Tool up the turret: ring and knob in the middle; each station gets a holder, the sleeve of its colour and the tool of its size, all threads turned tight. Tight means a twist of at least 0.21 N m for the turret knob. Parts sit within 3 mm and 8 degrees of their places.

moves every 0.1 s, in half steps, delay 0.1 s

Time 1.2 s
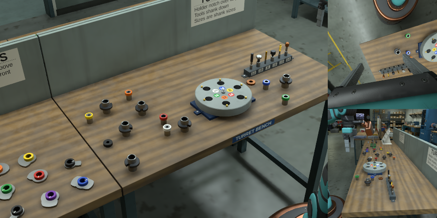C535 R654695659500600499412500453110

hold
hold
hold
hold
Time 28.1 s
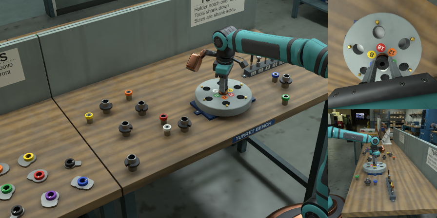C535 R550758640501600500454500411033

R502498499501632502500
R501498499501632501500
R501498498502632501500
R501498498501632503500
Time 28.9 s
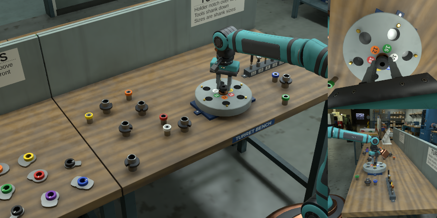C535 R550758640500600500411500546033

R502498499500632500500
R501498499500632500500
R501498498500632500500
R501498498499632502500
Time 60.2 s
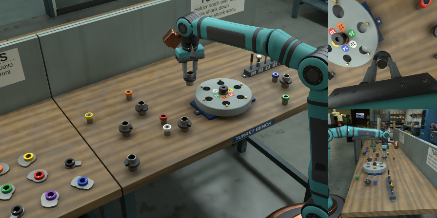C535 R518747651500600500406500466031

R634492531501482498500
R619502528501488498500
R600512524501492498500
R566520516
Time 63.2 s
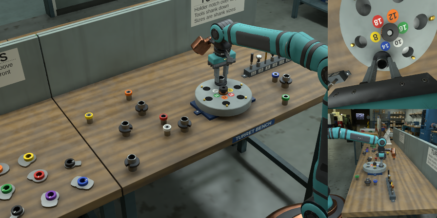C535 R549759659500600500411500454031

hold
hold
hold
R501494498
R501478498
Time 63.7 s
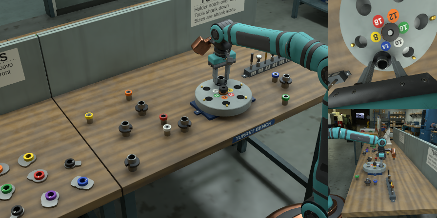C535 R549759659500600500411500454048

R499456497
R492426494
R479410489
R449426477
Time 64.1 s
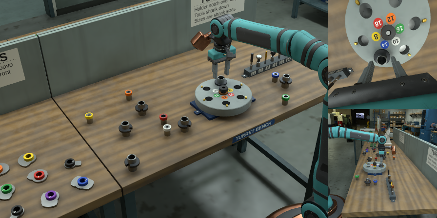C535 R549753658500600500411500454048

R417458465
R391492453
R378508449
R377516446
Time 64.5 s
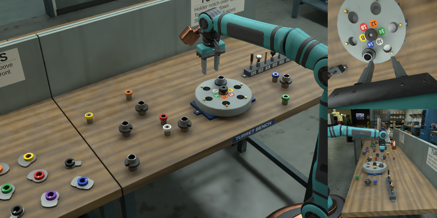C535 R534745653500600501411501454048

R374518447499498502500
R376518448
R376518448
R376518447
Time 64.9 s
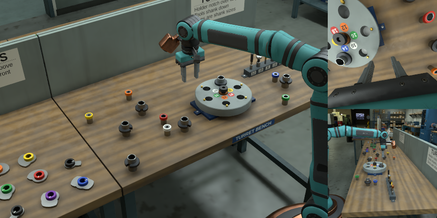C535 R513748644500600500412501453048

R376518447
R376518447
R376518447
R378518448
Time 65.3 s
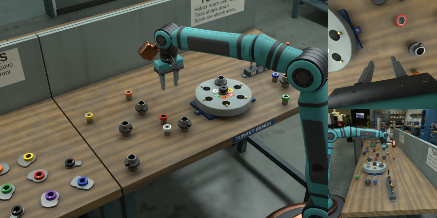C535 R491752635500600501412501453048

R382516450
R395516455
R410516461
R438516471
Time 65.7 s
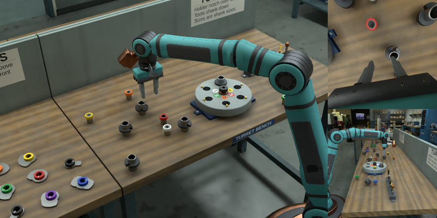C535 R471755627500600500412501453048

R464514483
R486510492
hold
hold
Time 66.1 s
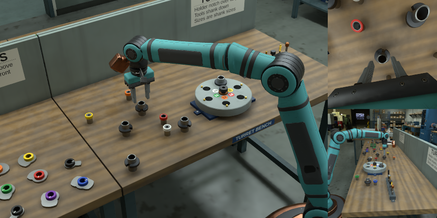C535 R464758624500600500412500453048

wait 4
R504496500
hold
hold
hold
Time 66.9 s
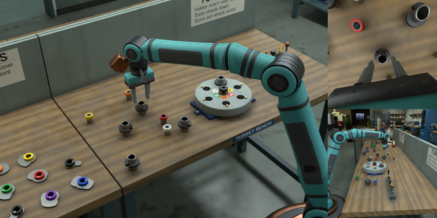C535 R465758624500600500412500453048

hold
R503508499
R503522499
R501532498
R501532498
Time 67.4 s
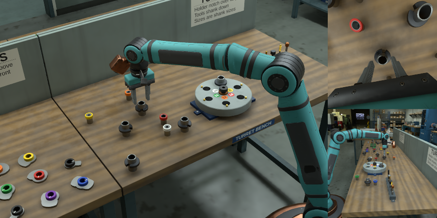C535 R465760624500600500412500453048

R501524498
R503516499
R503508499
R503502499500498500460
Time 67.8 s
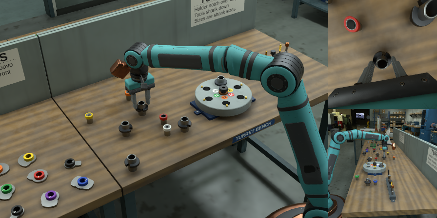C535 R464765624500600500412500453048

R503498499500498500460
R503496499500500500460
R503496499500500500469
R503494499
R507480499500502500500
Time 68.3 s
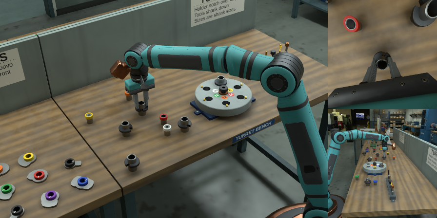C535 R465765624500600500412500453031

R515462501500506500500
R542444502502518501500
R572434504502530501500
R600440505500544500500
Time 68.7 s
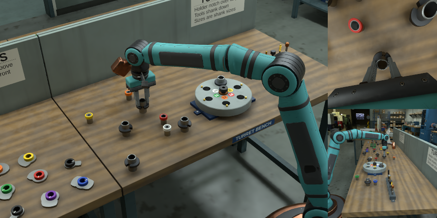C535 R467761624500600500410500456031

R617450508499554502500
R624466509500560500500
R626474509500562500500
R626476509500562500500
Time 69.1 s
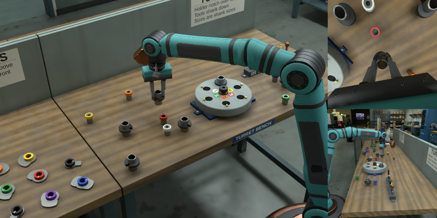C535 R485753625499600500401499484031

R628478510500560500500
R628478510500560500500
R628478510500560498500
R626480509500560498500
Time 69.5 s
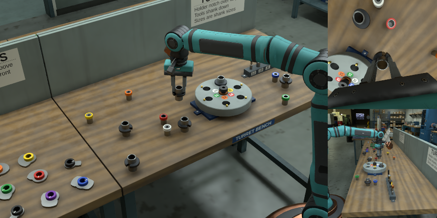C535 R506750627499600500402499520031

R622482509499554498500
R609492508500540500500
R589504507502526499500
R559514505
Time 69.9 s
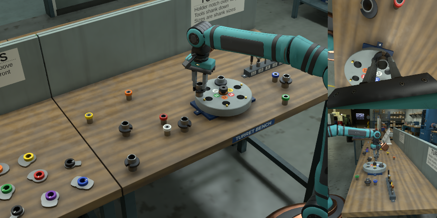C535 R526747629499600500413499550031

R533518503
R514512500
R506504498500500500500
hold
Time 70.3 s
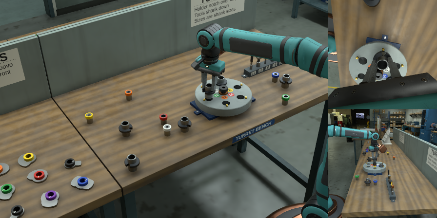C535 R534750630500600501416500555031

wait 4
R501496497
hold
hold
hold
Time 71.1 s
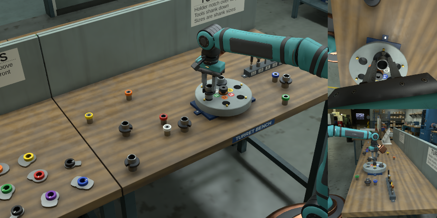C535 R534751629500600501416500555031

R500502500
R500506500
R502514499
R502520499
R502528499
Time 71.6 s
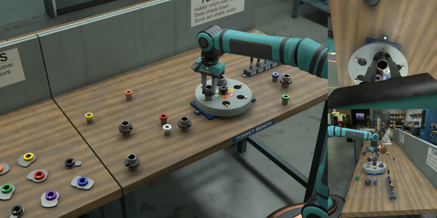C535 R534752629500600500416500555031

R502534499
R502530499
R502522499
R502512499
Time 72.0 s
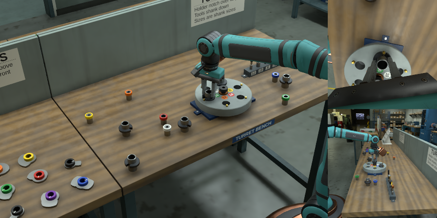C535 R534758629500600500416500555031

hold
hold
R502500499500500500517
hold
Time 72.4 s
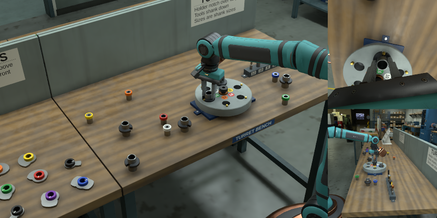C535 R534759629500600500416500555032

hold
hold
R502494499
R502478499
R501456497
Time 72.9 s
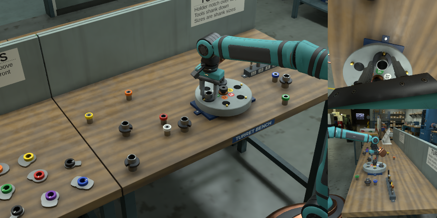C535 R534759629500600500416500555048

R490426485
R478408469500496500500
R456412443500492500500
R437432421500488500500
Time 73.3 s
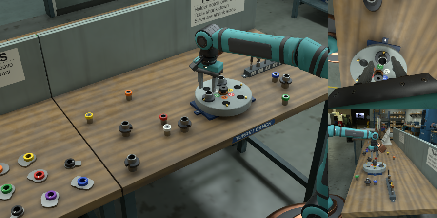C535 R531747627500600500416500554048

R422460405500486500500
R416480399498484501500
R414496397498482501500
R415506396498482501500
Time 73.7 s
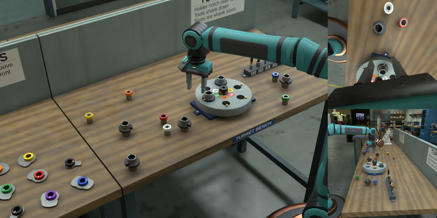C535 R518741611500600501412500547048

R414514395498482501500
R414520397498482501500
R416522397498482501500
R415522396498484501500
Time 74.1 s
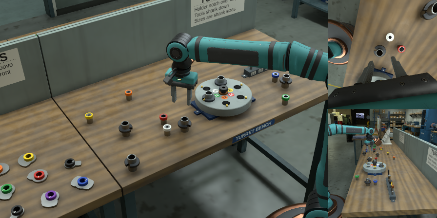C535 R503743594501600501407500537048

R415524397499484503500
R413524397499482503500
R416526397499482503500
R416526398500482500500
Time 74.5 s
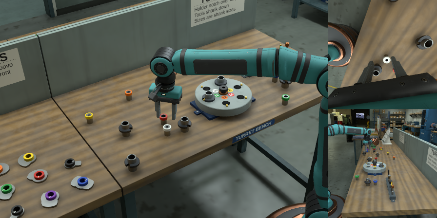C535 R488747576500600501404500527048

R415524398500484500500
R414524397498484500500
R416524397498484500500
R419522401498486502500
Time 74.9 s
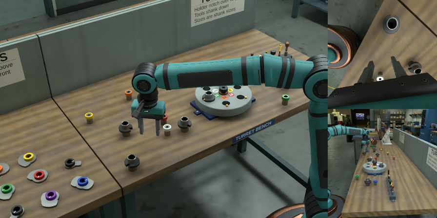C535 R474752559500600501402500518048

R427522410498490502500
R439520426
R459520449
R476518469500498500500
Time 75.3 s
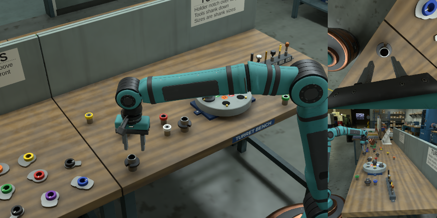C535 R462755545500600500401500512048

R492512485
hold
hold
hold
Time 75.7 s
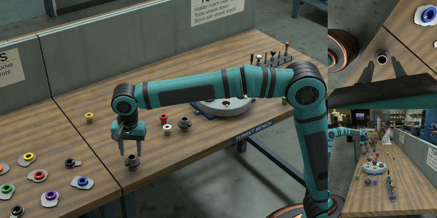C535 R459758541500600501401500511048

R502508502
R504520502
R504530502
R504530500
R502524500
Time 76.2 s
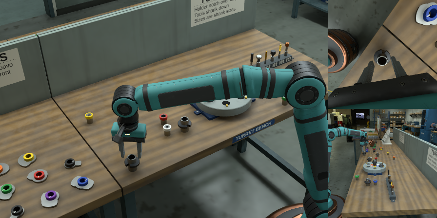C535 R459761542500600500401500511048

R502516498
R502510500
hold
hold
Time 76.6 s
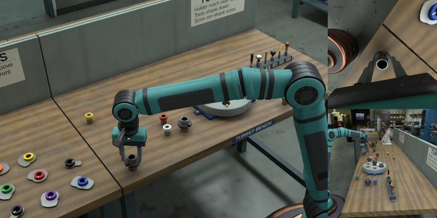C535 R459765542500600500401500511048

R502496500500500500460
R502496498500500500460
R502496498500500500460
hold
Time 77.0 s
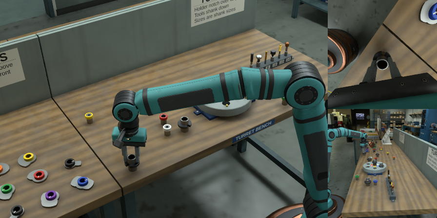C535 R459765542500600500401500511031

R504494500
R506476503500502502500
R511454511500504502500
R526432533500512500500
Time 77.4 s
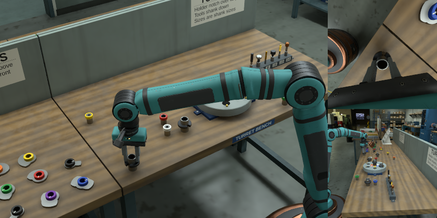C535 R459764542500600500401500512031

R546422561500520500500
R562430584500532500500
R571444597500540500500
R574466602500546500500
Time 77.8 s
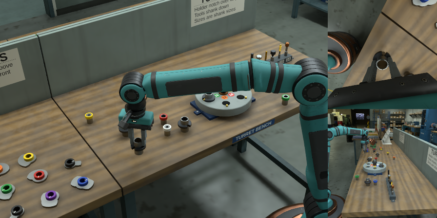C535 R467753553500600500403500525031

R574478605500548500500
R577486606500548500500
R577488606500548500500
R578490605502548499500
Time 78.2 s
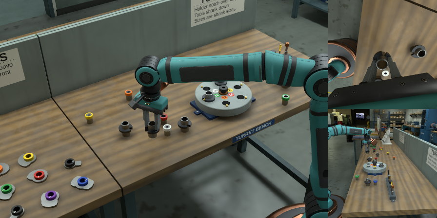C535 R479749571500600500414500551031

R576490606502548499500
R577492605502548499500
R576492606500548500500
R578492606500550500500
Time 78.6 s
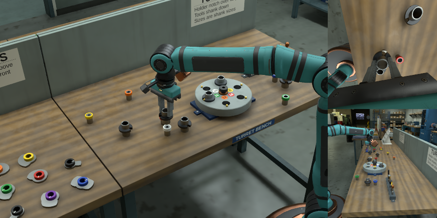C535 R492748589500600500431500573031

R577492606500550500500
R577492607501548498500
R577492607501548498500
R577492607501548498500
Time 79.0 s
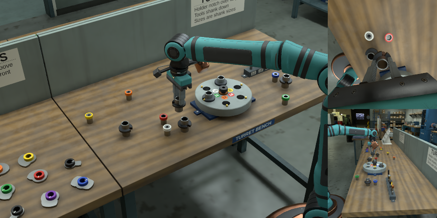C535 R504747607500600500455500589031

R577492607500550500500
R576492607502548501500
R577492607502548501500
R578492608502544498500
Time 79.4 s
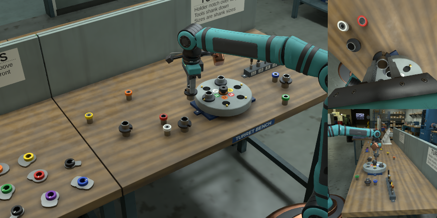C535 R517747625499600500482500598031

R578492609500540498500
R571502599500528498500
R561512585500518500500
R542522557
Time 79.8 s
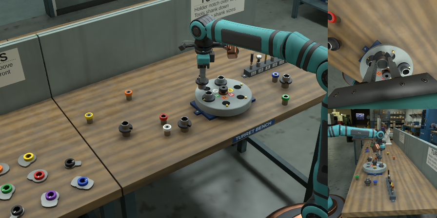C535 R529746643500600500504500600031

R524522533502504500500
R511516513
hold
hold
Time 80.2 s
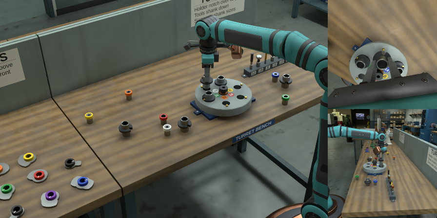C535 R533750649500600500506500600031

R502496498
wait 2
R502502498
R502508498
R502514498
R502520498
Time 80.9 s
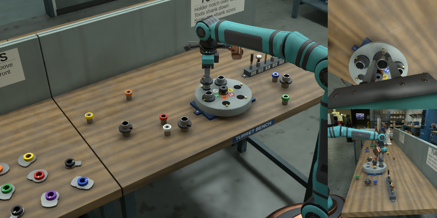C535 R533751649500600500506500600031

R502528498
R502534498
R502530498
R502522498
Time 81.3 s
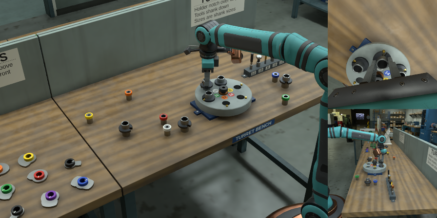C535 R533756648500600500506500600031

hold
R502502500
hold
hold
R502500500500500500517
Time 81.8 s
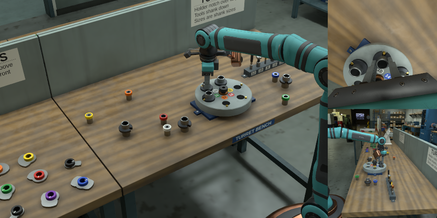C535 R533759648500600500506500600031

hold
hold
R502498498
R502486498
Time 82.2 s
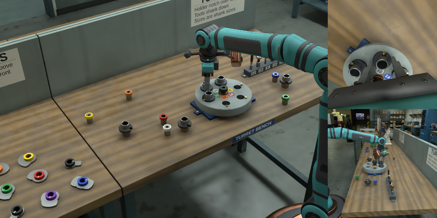C535 R533760649500600500506500600048

R502468498
R496440494
R487412487500498500500
R464408472500496500500
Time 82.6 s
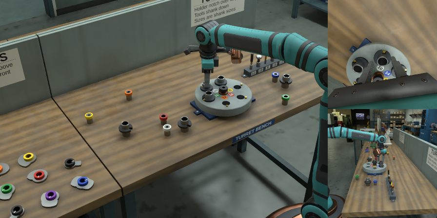C535 R533754648500600500506500600048

R437430454500492500500
R412464437500490500500
R398494427500488500500
R394508423500488500500
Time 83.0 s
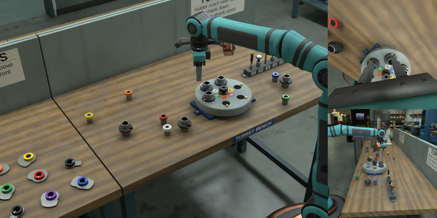C535 R522743640500600500502500600048

R393516423498488502500
R393518423498488502500
R394518423498488502500
R393520423500488500500
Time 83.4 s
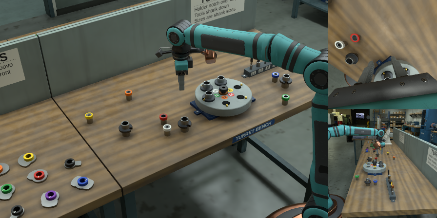C535 R503746628500600500495500600048

R394518423500488502500
R394518423500488502500
R393516423500488502500
R394518423500488502500
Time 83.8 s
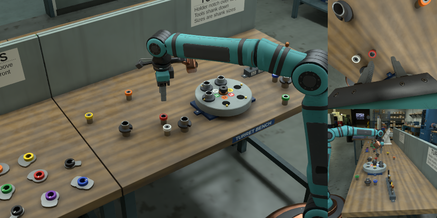C535 R485749615500600501488499599048

R393518423500488502500
R394518423498488502500
R395516424498488500500
R403518429498490500500
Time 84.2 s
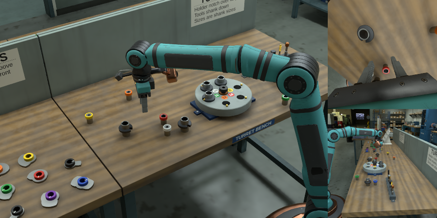C535 R466753601500600500481500598048

R415518438
R437516453
R460514470
R481512483
